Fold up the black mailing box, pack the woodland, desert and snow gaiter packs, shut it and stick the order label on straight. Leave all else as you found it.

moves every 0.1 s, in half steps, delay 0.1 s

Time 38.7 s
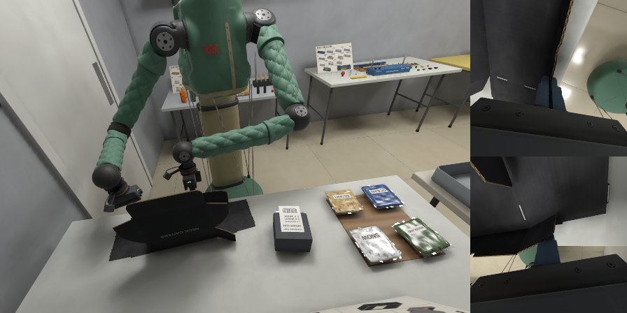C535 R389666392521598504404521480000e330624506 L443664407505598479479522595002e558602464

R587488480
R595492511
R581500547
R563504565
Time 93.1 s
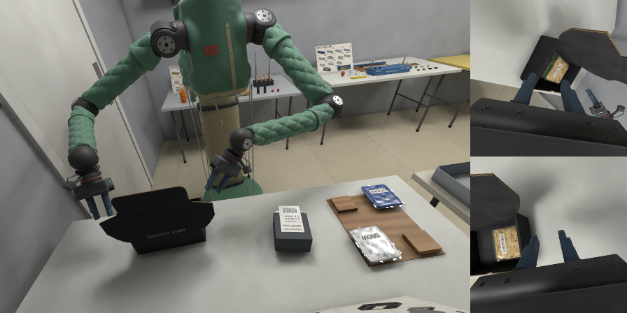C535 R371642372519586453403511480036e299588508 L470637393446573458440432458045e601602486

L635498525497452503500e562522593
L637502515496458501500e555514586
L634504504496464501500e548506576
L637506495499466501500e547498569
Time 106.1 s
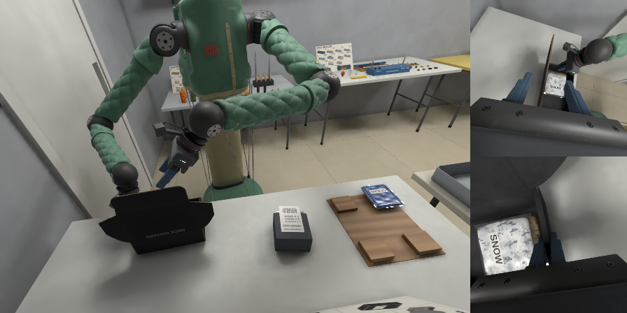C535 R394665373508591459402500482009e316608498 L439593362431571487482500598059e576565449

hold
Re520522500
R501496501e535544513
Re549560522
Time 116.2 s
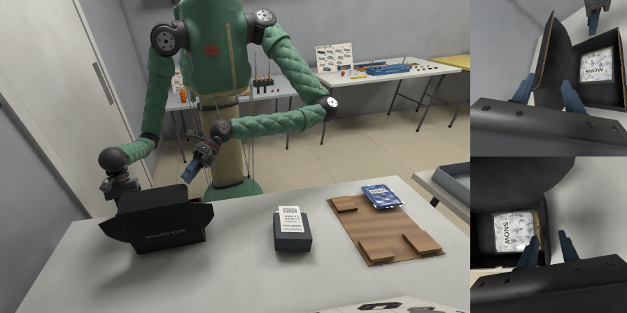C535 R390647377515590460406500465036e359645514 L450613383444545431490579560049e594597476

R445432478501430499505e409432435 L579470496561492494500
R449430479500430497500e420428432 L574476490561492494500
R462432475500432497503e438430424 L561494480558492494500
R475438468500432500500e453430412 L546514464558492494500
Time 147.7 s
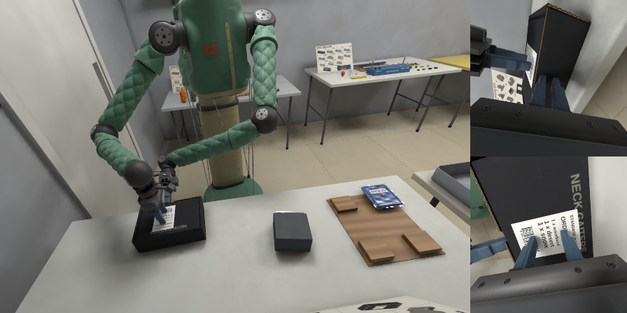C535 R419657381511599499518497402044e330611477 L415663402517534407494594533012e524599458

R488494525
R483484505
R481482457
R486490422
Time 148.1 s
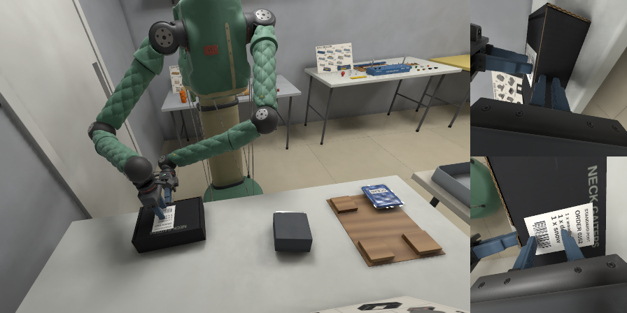C535 R416656385511599499518497402045e327610480 L415663401517534407494594533012e524599458

R494504439
R499514479
R497510514e506510509
R495504532
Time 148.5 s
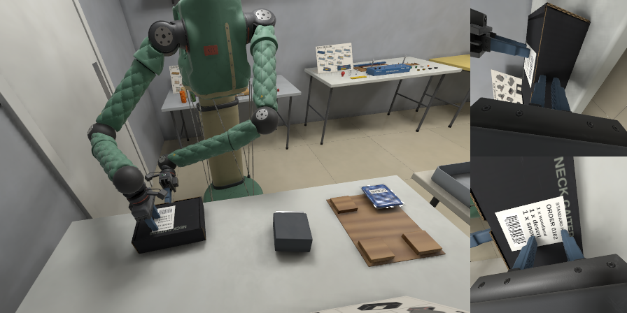C535 R414657374511599499518497402045e330609474 L415663401517534407494594533012e524599458

R494506540
R495506541
R495506541
R495506541
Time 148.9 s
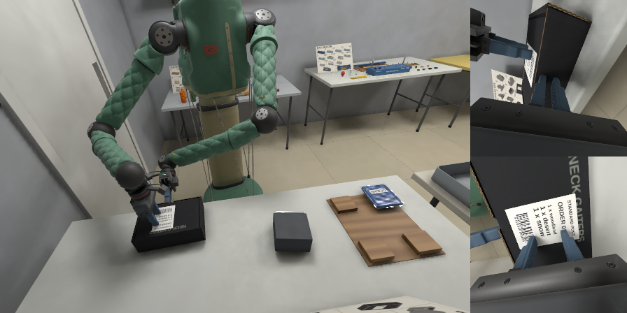C535 R413657380511599498518496402044e327609478 L415663402517534407494594533012e524599459

R497506528
hold
hold
hold
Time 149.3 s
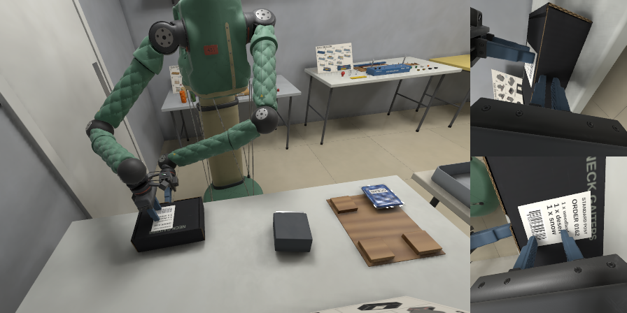C535 R412657384511599499518497402044e324608481 L415663402517534407494594533012e524599459

R497460503 L506480535500500500504
R489416497 L517460570500500500515e521498496
R469394480 L546444570e550486488
R455402468 L573436546500500500525e574476484
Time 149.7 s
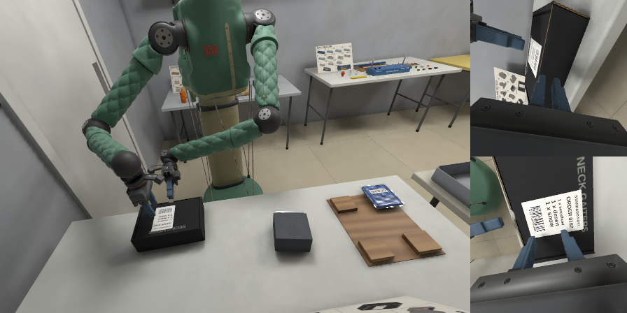C535 R410647383511599499518497402045e322605480 L418658410517534407494594533024e527599458

R447406460 L590432535e587470486
R451418464 L590434533500498500512e584468489
R466446477 L590434533e584466491
R489480494 L580438531e576470496
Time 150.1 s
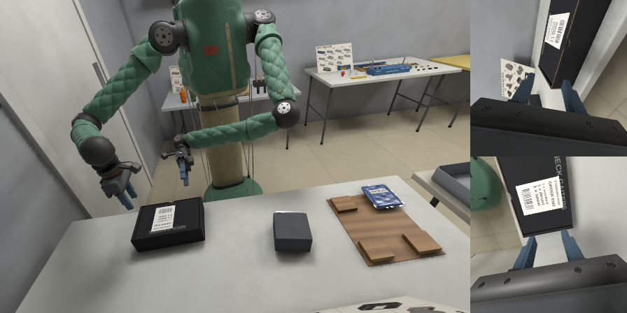C535 R399629375511599499518497402045e318596475 L436645418517535408494594534050e545592455

L551458521e547480497
L518484510
hold
hold
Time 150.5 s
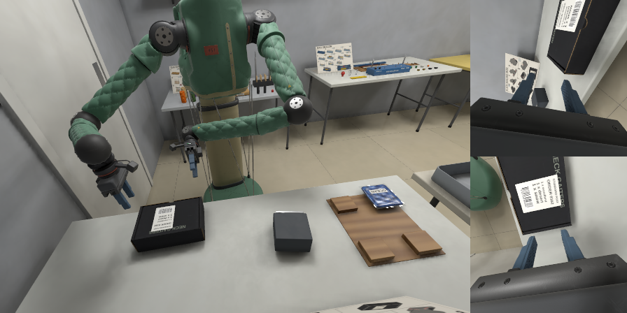C535 R399628375511599499518497402045e317595475 L445638421517534408494594534050e556588454

hold
hold
hold
L503498503
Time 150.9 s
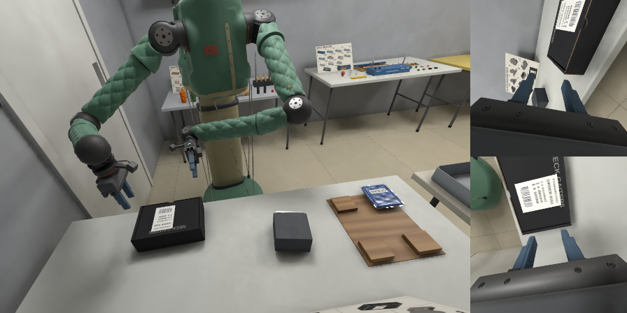C535 R398628375511599499518497402045e317595475 L445638421517534408494594534050e556588454

R501498504
hold
hold
hold
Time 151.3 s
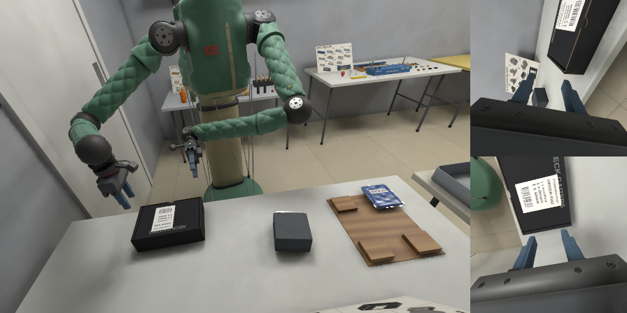C535 R399628375511599499518497402045e317595475 L445638421517534408494594534050e556588454

hold
hold
hold
hold
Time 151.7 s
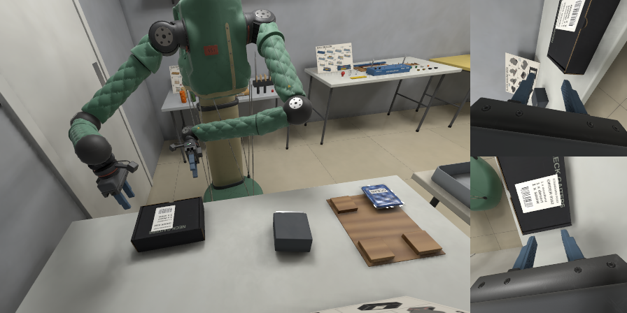C535 R399628375511599499518497402045e317595475 L445638421517534408494594534050e556588454

hold
hold
hold
hold
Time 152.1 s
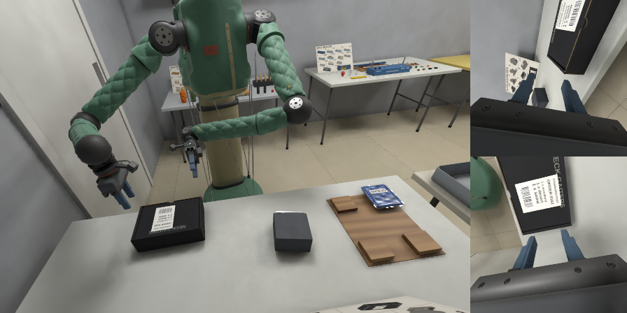C535 R399628375511599499518497402045e317595475 L445638421517534408494594534050e556588454

done
